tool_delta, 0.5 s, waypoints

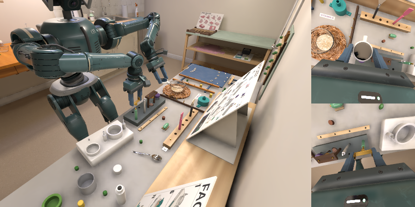R -80 458 649, -1 100 0, -56 0 -83, 49. L 62 438 847, 48 82 -32, -56 0 -83, 58. Base. Camera 605, 2 59 81, 100 -4 0

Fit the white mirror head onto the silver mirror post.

R498501514500500501490 L500500500500500500490 B500500500
